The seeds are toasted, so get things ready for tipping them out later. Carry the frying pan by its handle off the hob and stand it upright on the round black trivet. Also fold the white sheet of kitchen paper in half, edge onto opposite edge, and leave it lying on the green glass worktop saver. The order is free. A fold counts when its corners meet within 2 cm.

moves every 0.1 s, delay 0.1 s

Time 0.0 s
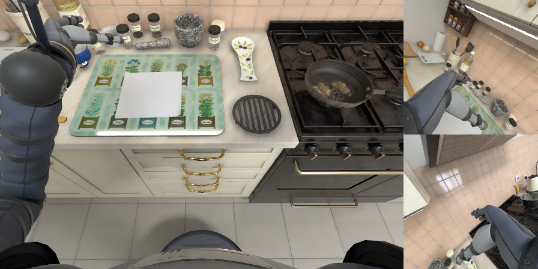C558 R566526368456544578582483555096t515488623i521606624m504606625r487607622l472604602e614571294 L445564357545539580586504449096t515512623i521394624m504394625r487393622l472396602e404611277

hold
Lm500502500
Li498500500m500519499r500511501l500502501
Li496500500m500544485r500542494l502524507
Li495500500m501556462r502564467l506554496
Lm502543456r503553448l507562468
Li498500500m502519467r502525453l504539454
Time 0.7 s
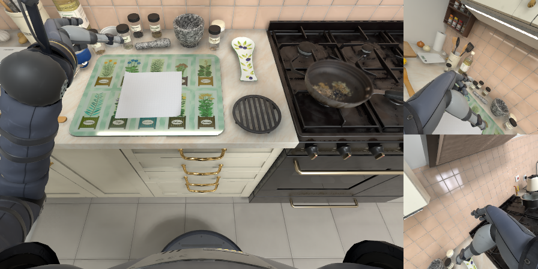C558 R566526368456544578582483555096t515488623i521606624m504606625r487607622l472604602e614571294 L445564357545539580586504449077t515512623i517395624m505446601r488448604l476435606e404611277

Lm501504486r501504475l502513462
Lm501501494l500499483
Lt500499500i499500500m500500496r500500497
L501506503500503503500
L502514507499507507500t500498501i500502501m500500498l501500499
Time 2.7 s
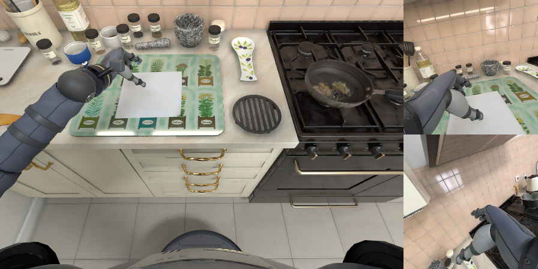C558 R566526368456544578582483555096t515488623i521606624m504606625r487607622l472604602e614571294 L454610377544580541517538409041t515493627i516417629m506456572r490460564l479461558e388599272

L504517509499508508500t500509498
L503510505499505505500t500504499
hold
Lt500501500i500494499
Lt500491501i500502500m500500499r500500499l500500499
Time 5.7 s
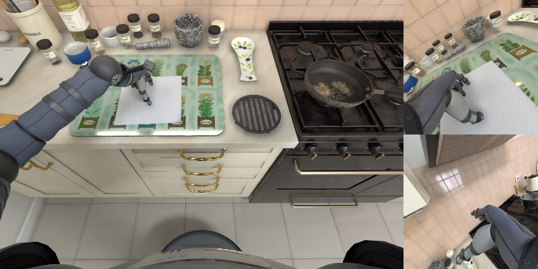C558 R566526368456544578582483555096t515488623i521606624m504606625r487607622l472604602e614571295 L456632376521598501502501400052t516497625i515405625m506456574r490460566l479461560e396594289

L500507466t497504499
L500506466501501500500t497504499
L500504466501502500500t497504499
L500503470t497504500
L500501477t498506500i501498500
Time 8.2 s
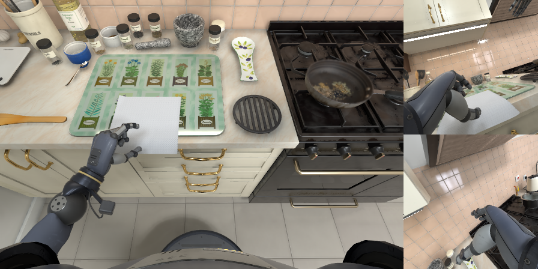C558 R566526368456544578582483555096t515488623i521606624m504606625r487607622l472604602e614571294 L456622323549556567500577436033t515487624i515421625m506457574r490460567l479461560e403611203

L501511487510500499500t500499500i500502500
L501513486512501499500t500498500i500502500l500500499
L500515484515501500500t501489499i501510499m500500498r500500498l500500498e547503497
L500518487515500500500t500495500i500504500m500500501r500500499l501500500e529503502
L501521493513500500500t500494499i500506499m500500499l501500500e513505508
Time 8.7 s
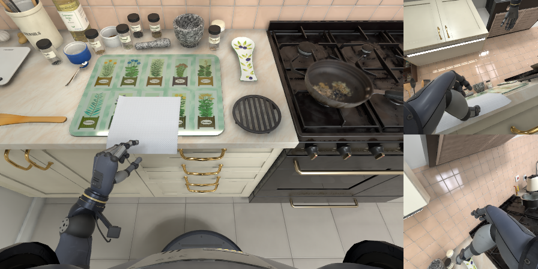C558 R566526368456544578582483555096t515488623i521606624m504606625r487607622l472604602e614571294 L455629315550539577500589455023t516480624i516428625m506456573r490460566l478461559e442619193

L500522502509500500500t499502501i499498501m500500501r500500501e500508513
L500521508505500500500t500496500i500504500e492509515
L500514508t500501501i500498501e491507511
L500506504i500499500
Li500498500
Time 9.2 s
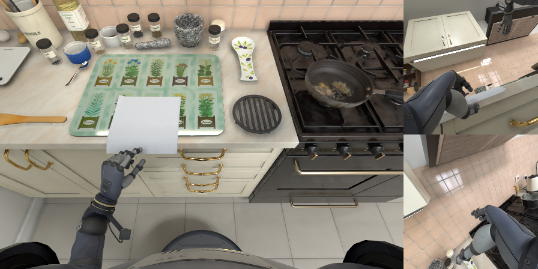C558 R566526368456544578582483555096t515488623i521606624m504606625r487607622l472604602e614570294 L456638317550530582500594466020t515477625i515429625m506457574r490460566l479461559e443622198

L500500499500500500500
hold
Lt500497499i500501500
L499500507501501500500t500494499i500502500e493503507
L498501515503501500500t500498499i499500500e485506515
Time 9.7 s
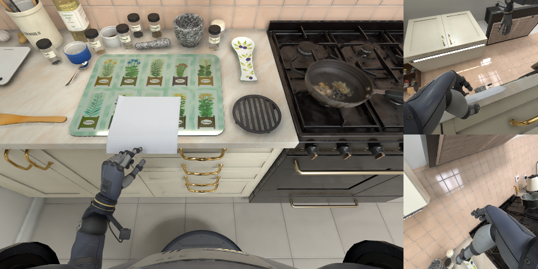C558 R566525368456544578582483555096t515488623i521606624m504606625r487607622l472604602e614570294 L456638317550529582500594466020t515477625i515428625m506457574r490460566l479461559e443622199

L497500517503501500500t500497500i500504500e483507516
L498499512502501500500t500493499i501508499m500500499r500500499e488504511
L499497506502500500500t500501500i500501500m499500500r500500499e491502505
L500495502502500500500t500498500i500504500m500500501r500499500e493500501
Lt500492498i500509498m500500499r500500499l500500499e495499500
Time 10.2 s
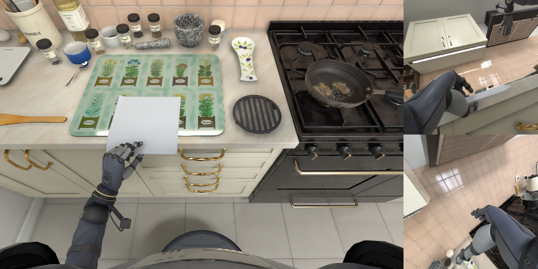C558 R566526368456544578582483555096t515488623i521606624m504606625r487607622l472604602e614570294 L455637323551526582500596470013t515472624i516433625m506457574r490460565l479461559e437625205

L500498500t500502500i499500500m501500500r500500501l499500500
Lt500498499i500503499l500500501
Lt501488496i502512496m500500498r500500498l500500499
Lt500502501i500498501m499500501r499500500l501500500
Lt500503501i500497501m499500499r500500499l500500499
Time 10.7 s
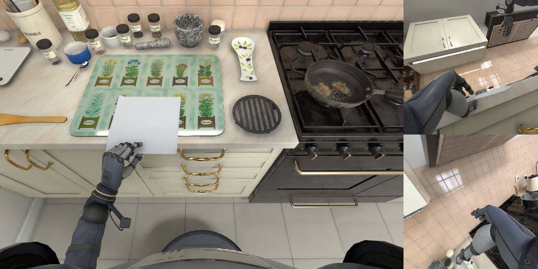C558 R566526368456544578582483555096t515488623i521606624m504606625r487607622l472604602e614571294 L455637323551525582500596471000t516464622i516443623m507457573r490460565l479461559e435625205

Lt499505503i499495503m500500502r500500501l500500501
Lt500499501i500501501
Lt500496501i500503501r500500501
Lt500495500i500505500
Lt499495500i500506500
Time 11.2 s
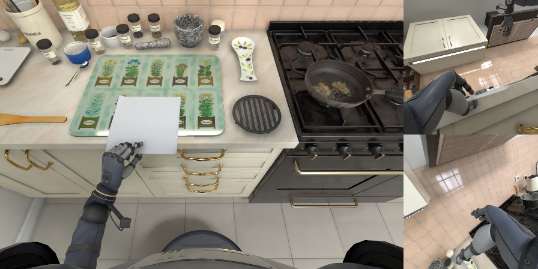C558 R566526368456544578582483555096t515488623i521606624m504606625r487607622l472604602e614571294 L455637323551525582500596471004t515467624i516440626m506457574r490460566l478461560e435625205

Lt500495500i501506500
Lt500496500i501506500
Lt500496500i501506499
Lt500495500i501506499
Lt500495500i501506498
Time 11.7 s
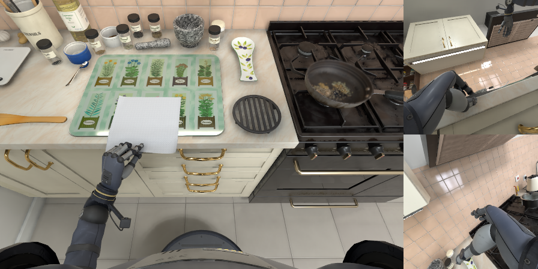C558 R566526368456544578582483555096t515488623i521606624m504606625r487607622l472604602e614571294 L455637323551525582500596471000t515462625i517447626m506457574r490460566l478461560e435625205

Lt500493499
Lt500494499i500503499
Lt500494498i500505499m500500498r500500499l501500499
Lm500500497r500500498l501500498
Lt501495498i501506498r500500497
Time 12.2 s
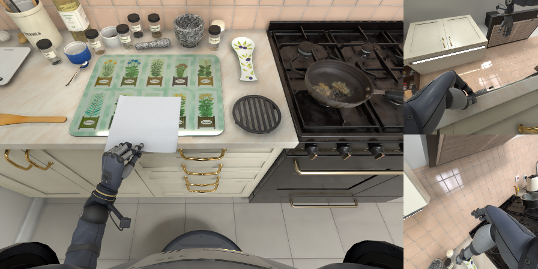C558 R566526368456544578582483555096t515488623i521606624m504606625r487607622l472604602e614571294 L455637323551525582500596471000t514460625i516446626m506457574r490460566l479461559e435625205

Lt501494498i501506498m500500498l500499498
Lr500499498
Lt501492498m500500499
L500497501498500500500i501505499
L500489502493500501500t501491498e482494492
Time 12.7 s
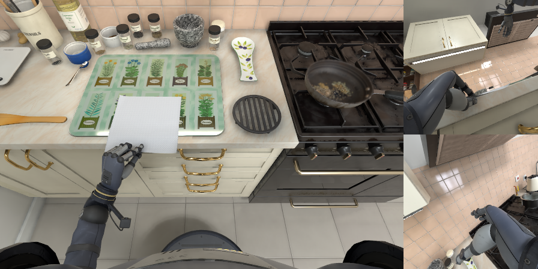C558 R566526368456544578582483555096t515488623i521606624m504606625r487607622l472604602e614571294 L455637324551525582500596471000t515462626i517449625m506457571r490459563l479460557e435625205

L500482503487499501500e466489488
L500479505483499501500e458485490
L500478506482499500500
L500479508482499500500
L501481509482499501500
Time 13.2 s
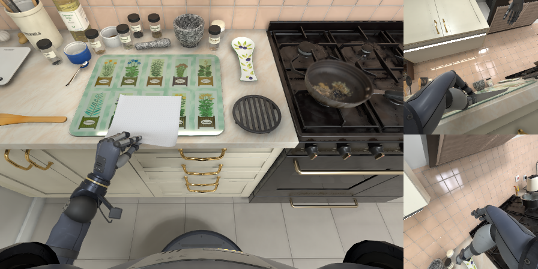C558 R566526368456544578582483555096t515488623i521606624m504606625r487607622l472604602e614571294 L455628326550547573499585447000t515460625i517447626m506457571r490459563l479460557e418619202

L501482511482499501500
L500484512482499501500
L500486512482499501500
L500487513482499502500
L500487514482499502500
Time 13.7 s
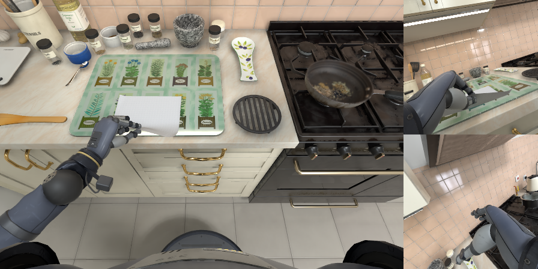C558 R566526368456544578582483555096t515488623i521606624m504606625r487607622l472604602e614571294 L456620331548569554499562422000t515460625i517447626m506457571r490459563l479460557e384603221

L499488515481499502500
L499489515481499501500
L499490516482499501500
L499491517482499502500
L499491517481500502500
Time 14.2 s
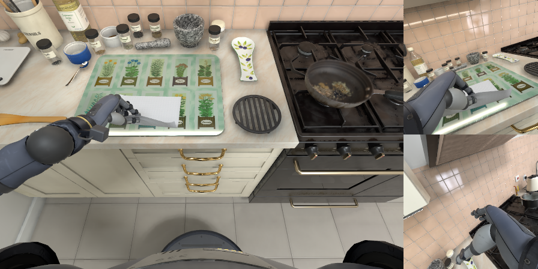C558 R566526368456544578582483555096t515488623i521606624m504606625r487607622l472604602e614571294 L455615338545584529499533406000t515460625i517447626m506457571r490459563l479460557e371585247

L501492518481500501500
L501493518482500501500
L501494518482500501500
L501495519482500501500
L502497521482500501500
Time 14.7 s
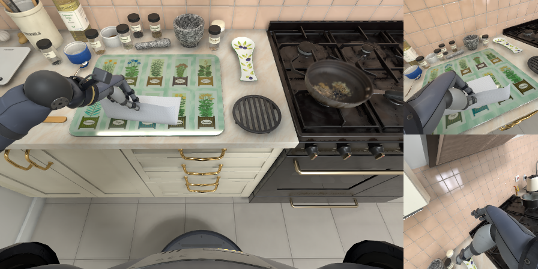C558 R566526368456544578582483555096t515488623i521606624m504606625r487607622l472604602e614571294 L455612347542591499499499400000t515460625i517447626m506457571r490459563l479460557e375584266

L501499522482500501500
R500500500 L501502524482501501500
L500504525482501502500
L501507527482500502500
L501510528482500502500
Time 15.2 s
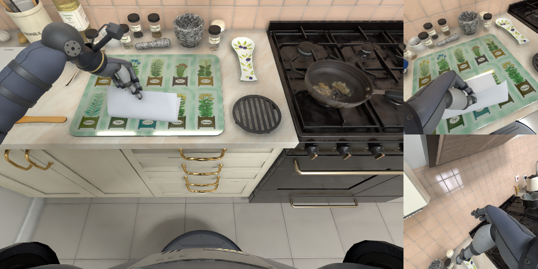C558 R566526368456544578582483555096t515488623i521606624m504606625r487607622l472604602e614571294 L455612358540586468498466406000t515460625i517447626m506457571r490459563l479460557e387584286

L501515528483501503500
L500519526486501503500
L500520520491501502500
L500519514496500502500
L499519510499500502500
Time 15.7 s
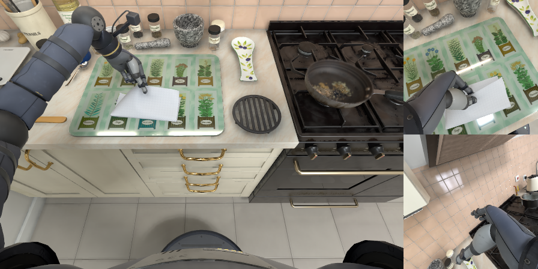C558 R566526368456544578582483555096t515488623i521606624m504606625r487607622l472604602e614571294 L456621370536576446498443418000t515460625i517447626m506457571r490459563l479460557e403582302

L499520508500501502500
L500521506
L500518504501500501500
hold
L500502500
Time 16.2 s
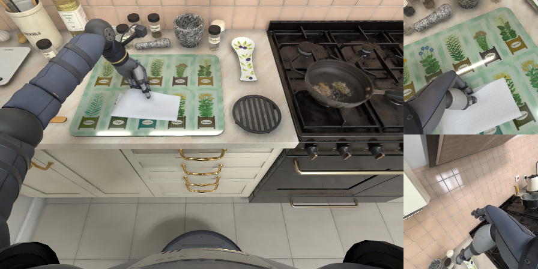C558 R566526368456544578582483555096t515488623i521606624m504606625r487607622l472604602e614571294 L456631373534577445498443418000t515460625i517447626m506457571r490459563l479460557e409584304

hold
hold
Lt501494498
Lt501499499i500501499m500500501r500500501l500501501
L500500500t500507499i499493500m500500503r500500502l500500501
Lt500511499i498488499m500500504r500501503l500501503
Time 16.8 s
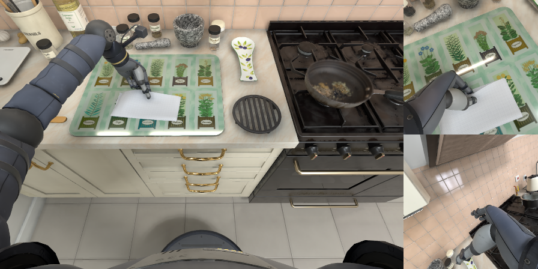C558 R566526368456544578582483555096t515488623i521606624m504606625r487607622l472604602e614571294 L456631373534577446499443418000t515461625i517446626m506457571r490459563l479460557e409584304

Lt500512499i498488499r500500502l500500502
Lt500507500r500500502
hold
Li500497501
hold
L500500501
Li499497501
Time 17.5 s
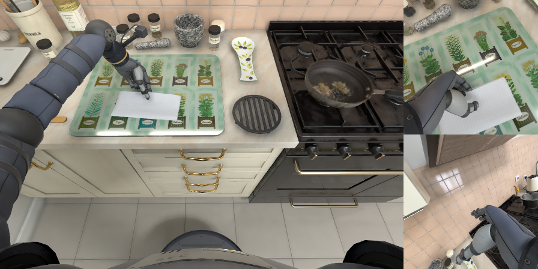C558 R566526368456544578582483555096t515488623i521606624m504606625r487607622l472604602e614571294 L456631373534577446499443418011t515472625i515436625m507457575r490459566l478461560e409584305

L500501502
L500499504i499497501
L500494510i499496501
L500488514t500502500i499494501
L501483512i500497500
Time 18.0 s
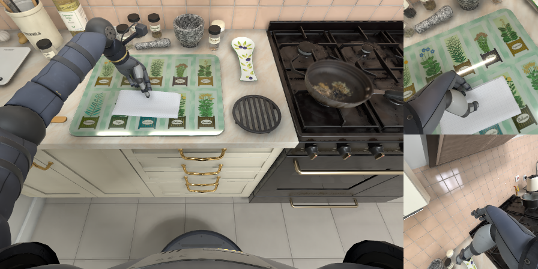C558 R566526368456544578582483555096t515488623i521606624m504606625r487607622l472604602e614571294 L456630376534577446499443418012t515472625i515434626m507457575r490459566l478461560e411583306

L500479507t500504500i500497499
L499477503501500500500t500504500e496488502
L497476500504500500500t500504500i500497500
L492477497510500500500t500504500i500496500
L488477494514500499500t500505500i500495500
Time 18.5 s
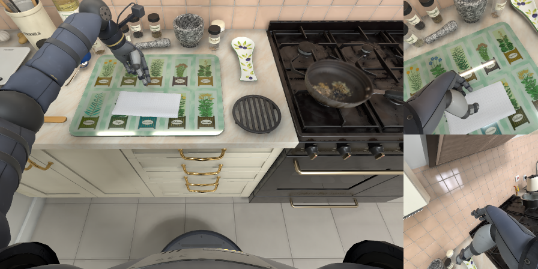C558 R566526368456544578582483555096t515488623i521606624m504606625r487607622l472604602e614571294 L455619379534578448499445417019t515477625i515430625m507457575r490459566l478461560e411577309

L486479491517500499500
L486481490519500499500t500504500i500496500
L486484489519500499500t500503500
L486485489519500499500t500504500i500497500
L486486490519500499500
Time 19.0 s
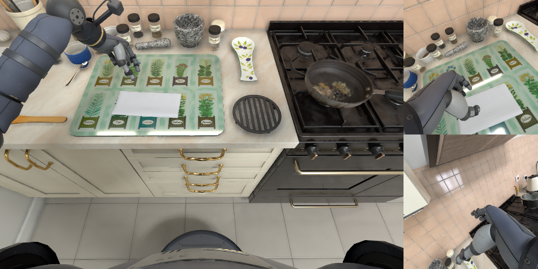C558 R566526368456544578582483555096t515488623i521606624m504606625r487607622l472604602e614571294 L449609376535590475498474404027t515482625i515423625m506457575r490459566l478461560e394580296

L486486490519500499500t500504500i500497500
L486486490519500499500
L485486490519500499500t500503500i500497500
L485487490518500499500e477494466
L486488490518500499500t500503500i500497500
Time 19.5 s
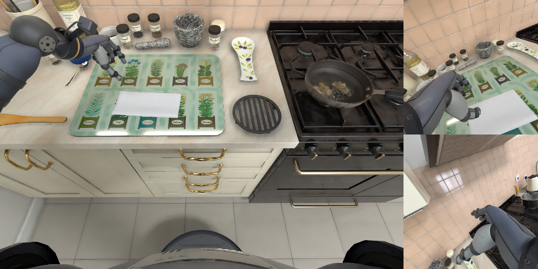C558 R566526368456544578582483555096t515488623i521606624m504606625r487607622l472604602e614571294 L441601372536593508498509400034t514487625i515420625m506457575r490459566l478461560e380581279

L486487490519500498500
L487489491518500499500t500503500i500497500
L490491493514500499500t501502500
L494494495509501499500
L497497498505501500500
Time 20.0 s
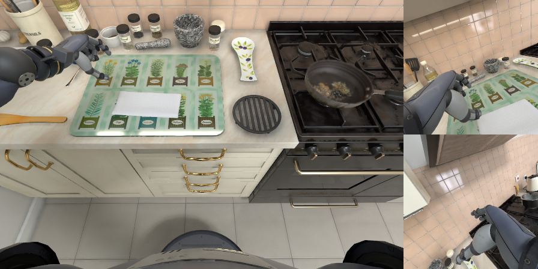C558 R566526368456544578582483555096t515488623i521606624m504606625r487607622l472604602e614571294 L434595369538585537499540408039t514490625i515416625m506457575r490459566l478461560e371577263

hold
hold
hold
Rt502501500i500501500
Rt524515503i501509496m500505499r500501500
Rt552545494i502520490m500517497r499510496l498503498
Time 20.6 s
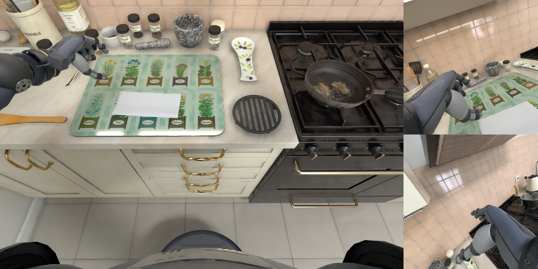C558 R566526368456544578582483555096t516489623i521606624m504606625r487607622l472604602e614571294 L433594368538583540498544410040t515491625i515416625m506457575r490459566l478461560e370576261

Rt558574475i505535475m500530490r498521491l496505496
Rt531590456i505532474m500538481r496526486l492512490
Rt495575457i504519482m501529481r496526482l490518483
Rt480545473m501515488l491516484
Rt484517490i501503497r499506495l496506493
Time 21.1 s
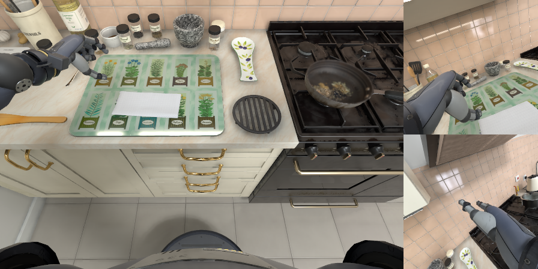C558 R566526368456544578582483555039t571591582i526640601m504649606r483638605l464617593e614571294 L433594368538583540498544410040t515491625i515416625m506457575r490459566l478461560e370576261

Rt492506498i499490507m500494504r500498502l498502497
Rt499500501i498467513m500474514r501484510l500495503
Rt503497503i497448507m500451513r503462513l503480509
Rt502497503i498453496m500450503r503451506l505462506
Rt502498501m500461494r503455495l506458497
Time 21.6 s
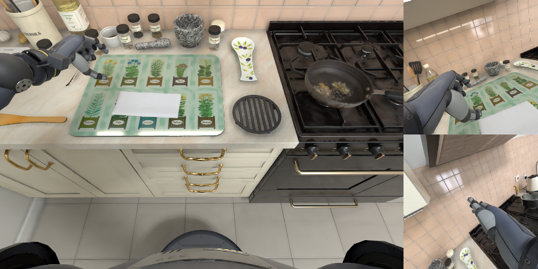C558 R566526368456544578582483555000t562599578i524598613m505614619r485614615l463606599e614571294 L433594368538583540498544410040t515491625i515416625m506457575r490459566l478461560e370576261

Rt501498501i499490495m500480493r501475492l503473492
hold
Rt502498501i500499499m500496499r500497497l500496497
R502502500500500499500l501497498
R510509499499499497500
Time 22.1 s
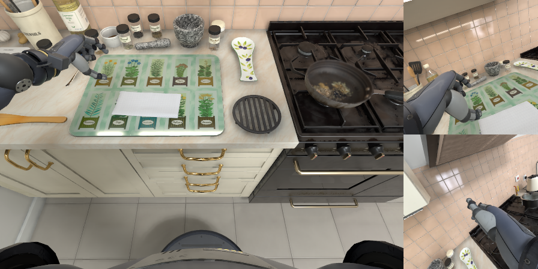C558 R566526368456544578582483555000t563596580i523581605m505585612r487579606l468570592e614571294 L433594368538583540498544410040t515491625i515416625m506457575r490459566l478461560e370576261

R519517499498498494500
R529526498497497490500
R535533498495496488500
R538535497495496487500
R539535498495496487500
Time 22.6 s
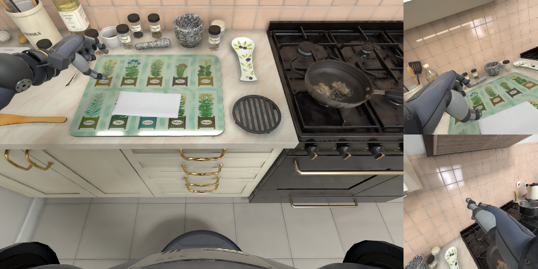C558 R579539367460555573575474561000t564596580i523580605m505584612r487578606l469568591e624574281 L433594368538583540498544410040t515491625i515416625m506457575r490459566l478461560e370576261

R538536498495496487500e527489448
R538536498495496487500
R538536498496496487500
R538536498496496487500
R538537498495496487500
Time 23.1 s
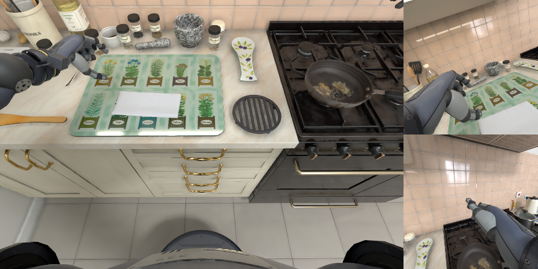C558 R600559366470570565562463569000t564596580i523580605m505584612r487578606l469568591e636567255 L433594368538583540498544410040t515491625i515416625m506457575r490459566l478461560e370576261

R537536498495496487500
R537536498495496487500e504448481
R536537498495496487500e500460490
R538537498496497487500e499477495
R538538498495496487500
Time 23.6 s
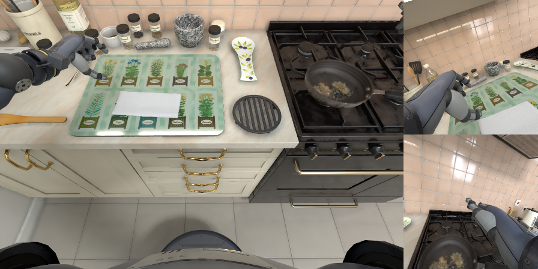C558 R620579365483581556547456577000t564596580i523580605m505584612r487578606l469568591e640544242 L433594368538583540498544410040t515491625i515416625m506457575r490459566l478461560e370576261

R538538498495496486500
R537537498495496486500
R537537498495496487500
R536535499496497488500
R532532499496497488500
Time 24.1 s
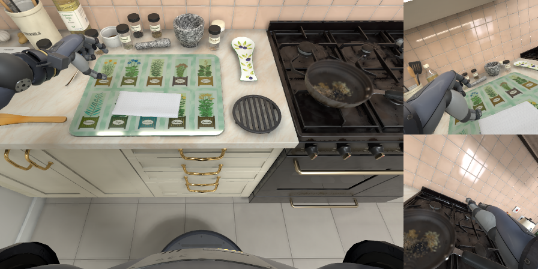C558 R641599363500588548530454584000t564596580i523580605m505584612r487578606l469568591e640545242 L433594368538583540498544410040t515491625i515416625m506457575r490459566l478461560e370576261

R526527499497497490500
R518519499498498493500
R511510500499499496500
R504504500
hold
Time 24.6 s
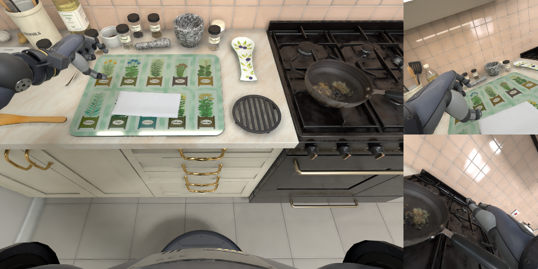C558 R652610362510589545520454587000t564596580i523580605m505584612r487578606l469568591e639556243 L433594368538583540498544410040t515491625i515416625m506457575r490459566l478461560e370576261

hold
R500500500
R500504499
R500514497500502500500
R499525495500503500500
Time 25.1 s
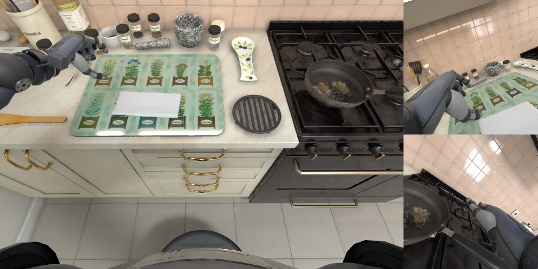C558 R652611362510589544520454587000t564596580i523580605m505584612r487578606l469568591e639557243 L433594368538583540498544410040t515491625i515416625m506457575r490459566l478461560e370576261

R499531496500503500500
R499531497
R499526495
R498519491
R496510487
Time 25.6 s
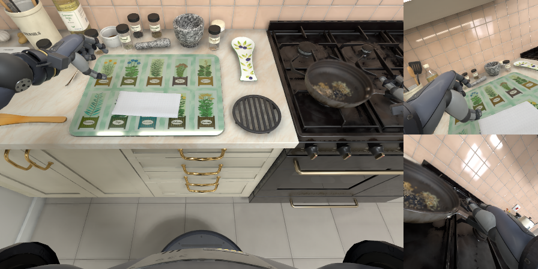C558 R651626359512589544523454586000t564596580i523580605m505584612r487578606l469568591e637569241 L433594368538583540498544410040t515491625i515416625m506457575r490459566l478461560e369576260

R496503487
R498500492
R499500497l499500500
hold
Ri499487493m500486492r501486492 L500500500
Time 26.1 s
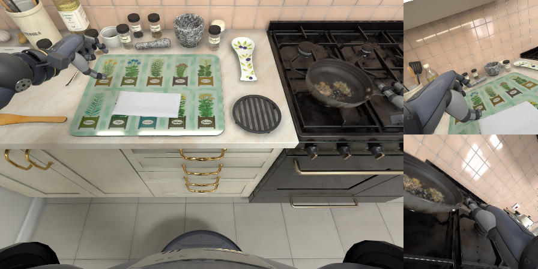C558 R650627355512589544523454586000t564596580i523580605m505584612r487578606l468569591e637571237 L433594368538583540498544410040t515491625i515416625m506457575r490459566l478461560e370576261

hold
Ri499488492m500487492r501487492
Ri500490491m500489490r500489490
Ri500491491m500490490r500490490
Rm500491489r500492489
